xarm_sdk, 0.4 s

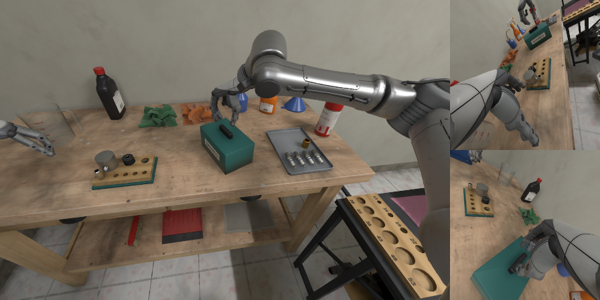R 630 -79 328, 1 1 -100, 72 69 1, 38, tips 14 24 134, 26 78 135, 7 78 135, -11 43 72. L 539 474 303, 1 0 -100, -58 82 -1, 104, tips 9 10 133, 25 -112 135, 6 -113 135, -11 -113 131. Base. Head -8 42. Camera 138 -10 646, 73 -10 -67, -14 -99 0
right.set_servo_cartesian([629.8, -79.2, 327.9, 179.5, 0.0, 133.6])
right.set_gripper_position(312)
right.move_thumb(14.2, 23.8, 133.9)
right.move_index(25.6, 78.3, 135.3)
right.move_middle(6.7, 77.9, 135.0)
right.move_ring(-10.6, 43.4, 71.7)
left.set_servo_cartesian([538.8, 474.0, 302.8, -179.6, 0.1, -144.8])
left.set_gripper_position(850)
left.move_thumb(8.8, 10.0, 133.1)
left.move_index(24.9, -112.4, 134.9)
left.move_middle(6.5, -112.6, 135.3)
left.move_ring(-11.4, -113.2, 131.3)
base.move(0.0, 0.0, 0.0)
head.move(-7.9, 42.0)

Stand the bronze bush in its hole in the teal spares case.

right.set_servo_cartesian([633.4, -172.2, 327.7, 180.1, 0.0, 134.7])
right.move_thumb(14.0, 23.7, 133.9)
right.move_index(25.6, 78.4, 135.3)
right.move_middle(6.7, 78.5, 135.0)
right.move_ring(-10.6, 43.4, 71.9)
left.set_servo_cartesian([539.1, 474.1, 302.6, -179.7, 0.2, -144.8])
left.move_thumb(8.8, 9.9, 133.1)
base.move(-0.1, -0.1, 0.0)
